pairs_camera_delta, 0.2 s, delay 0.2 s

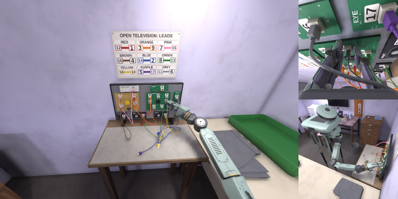R 150 34 738, -58 -46 67, -20 88 43, 22. Base. Head -3 27. Camera 560, 0 -89 -45

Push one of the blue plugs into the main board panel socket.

position x=+10 y=+4 z=-15 rotation rx=+0.0 ry=-0.1 rz=+0.0 | base forward=+0 left=+0 turn_left=+0.0
